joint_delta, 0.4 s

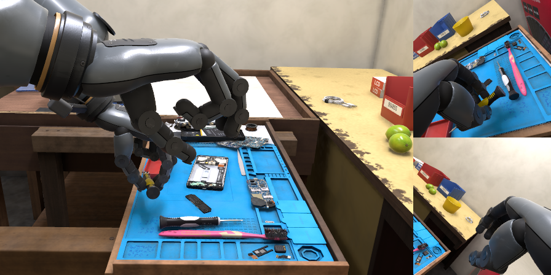R joints -22 92 11 118 28 -25 67, 596 -422 219, 53 -1 -85, 85 -1 53, 31, tips 17 23 124, 26 71 125, 6 71 124, -13 40 66. L joints 108 10 -108 63 -104 43 -96, 598 -200 59, 8 -12 -99, -98 16 -10, 10, tips 17 -37 122, 25 -63 124, 6 -62 124, -14 -43 57. Torso joints 501. Camera 451 -746 353, 39 85 -36, 91 -40 3

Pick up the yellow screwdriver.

R500500500500500499500499t500500500i500500500m500500500r500500500 L552546484618345501821490t501490497i500505499m500505498r500500500
